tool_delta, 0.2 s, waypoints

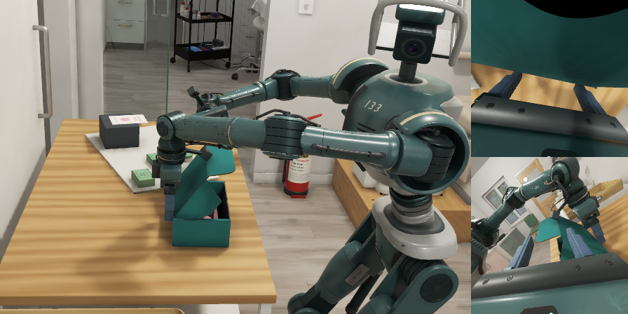R -20 575 1440, 9 0 -100, -93 35 -8, 64. L -108 708 1284, -1 100 1, 8 1 -100, 100. Base. Camera 1639, 3 40 91, 100 -8 0

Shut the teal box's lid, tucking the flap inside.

R509502506500500463500 L500500500500500500500 B500500500
